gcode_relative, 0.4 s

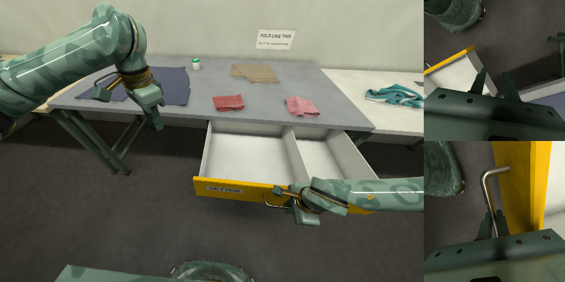R 363 -246 744, 15 -1 -99, 99 0 15, 12. L 482 206 998, -1 -1 -100, 63 77 -2, 34. Base. Head 6 49. Camera 185 9 1276, 66 6 -75, 10 -100 0

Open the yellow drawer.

T1 G91 G1 X-10.4 Y0.1 Z-0.1 A0.3 B0.7 C0.5 S0.4
